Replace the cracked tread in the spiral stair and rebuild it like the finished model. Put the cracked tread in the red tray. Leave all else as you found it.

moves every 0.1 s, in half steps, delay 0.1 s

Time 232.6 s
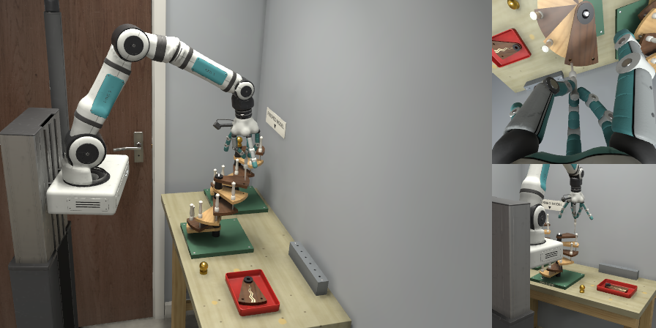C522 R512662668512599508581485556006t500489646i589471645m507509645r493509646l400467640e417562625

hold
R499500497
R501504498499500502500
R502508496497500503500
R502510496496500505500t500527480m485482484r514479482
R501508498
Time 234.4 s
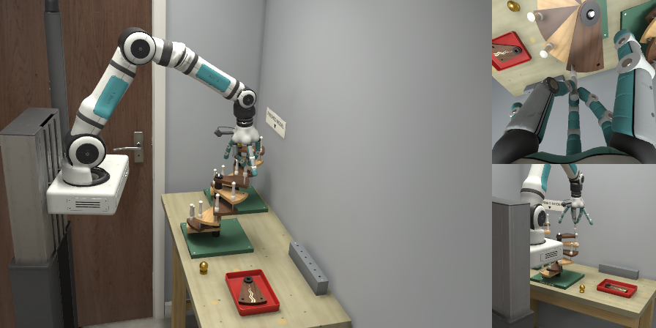C522 R513671668510599506582489557006t500490646i589471645m507509646r493509646l400467640e422565627

R496510498
R497510497
R497508497
R497508497
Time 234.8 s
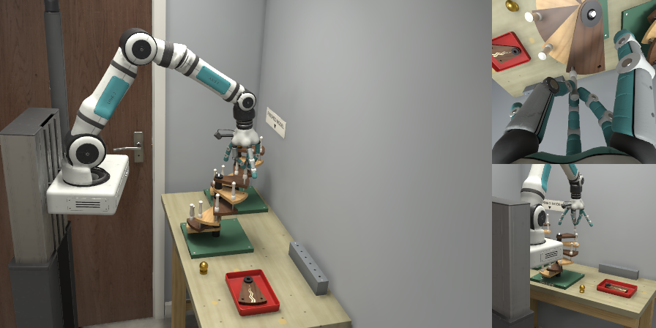C522 R513673668510599506582489557006t500490646i589471645m507509646r493509646l400467640e423565628

R497508497
R499508497
R498508499
R496508498
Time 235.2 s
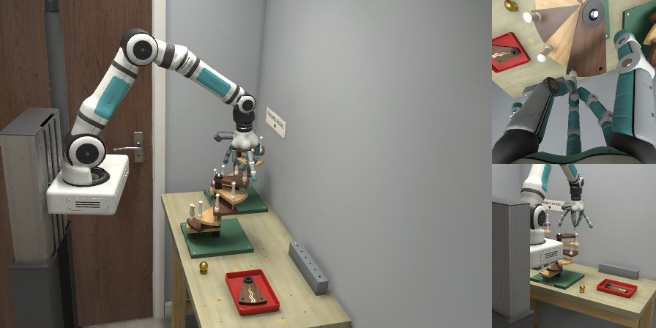C522 R513675668510599506582489557006t500490646i589471645m507509646r493509646l400467640e424566628

R496508498
R497508497501500498500
R495510496500500496500
R495506496
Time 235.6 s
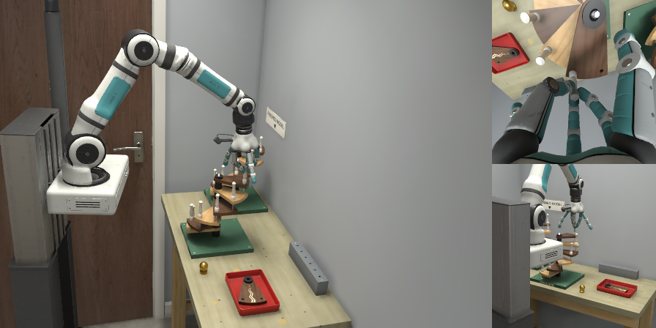C522 R513678668510599506581488557006t500490646i589471645m507509646r493509646l400467640e424566628

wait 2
Rt500521486m489486489r511483487
R498496499t500507496m496495497r504494496
Rt500499500m500501500r500501500
hold
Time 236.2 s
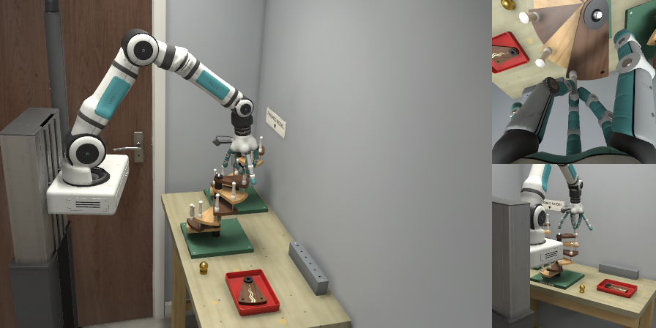C522 R512678668511599506581487557008t500488647i589471645m507510646r493510646l400467640e424566628

Rt500500499m500500499r500500499
Rt500500499m500500499r500500499
Rt500498499m501502499r498502499
Rt500494500i508497496m504506500r496505500l496499497
Rt500493500i513496492m504506501r496505500l492497493
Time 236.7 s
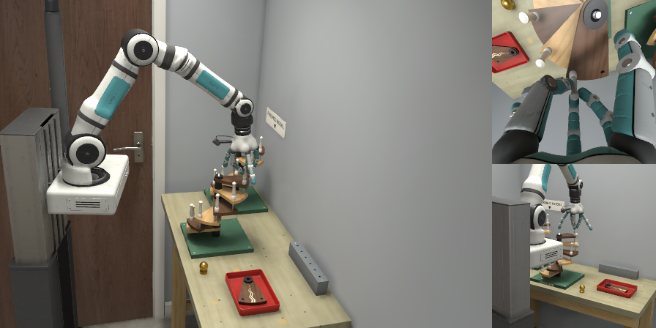C522 R512678668511599506581487557013t500486646i589471645m508512645r491512646l400467640e424566628

Rt500496500i516495489m503503501r498503501
R497494497t500499500i515495489m501500501l494498495
R497478497i511496492
R498462495i507498495l495499496
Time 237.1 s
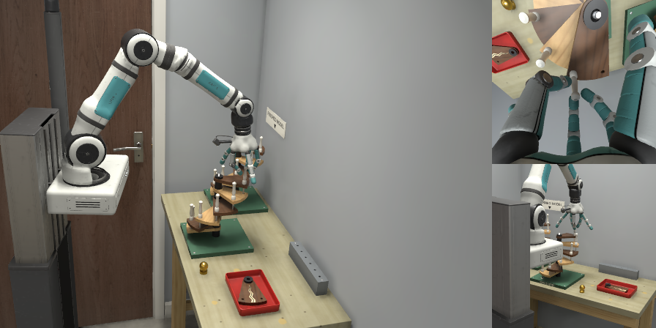C522 R512678668511599506581487557023t500480646i608465633m512516646r488516647l396466637e423565628

R492460488i503499497l490497492
R485470479
R480482470i502499498l496499496
R477492466i502499498l498499498
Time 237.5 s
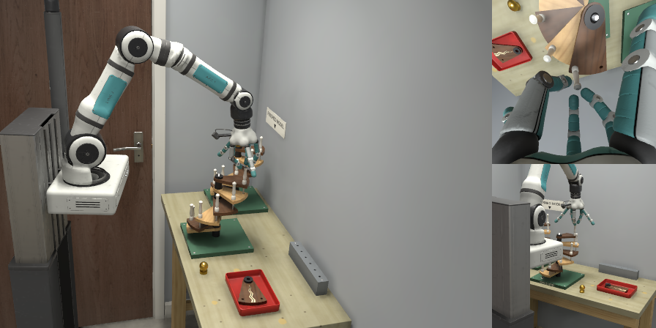C522 R510671665512599506581487557023t500480646i610464632m512515647r488516647l389464630e418562625

R484498476i504499496l499500499
Ri501500499
Ri501500499
hold
